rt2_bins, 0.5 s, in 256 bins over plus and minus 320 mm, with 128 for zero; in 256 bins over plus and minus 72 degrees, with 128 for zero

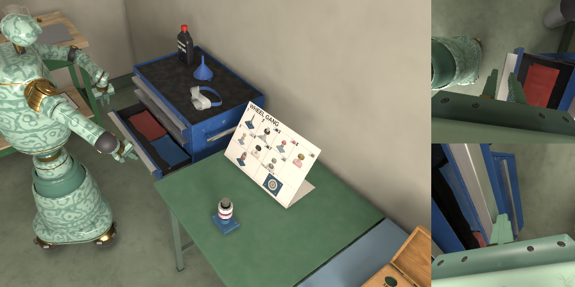R 372 -282 729, 56 0 -83, -83 0 -56, 0. L 381 96 853, 0 25 -97, 100 -2 0, 22. Base. Camera -27 -1598 2050, 42 60 -68, 82 -57 0

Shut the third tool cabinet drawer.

0 167 132 127 128 98 128 255 128 128 128 128 128 128 204 128 128 128
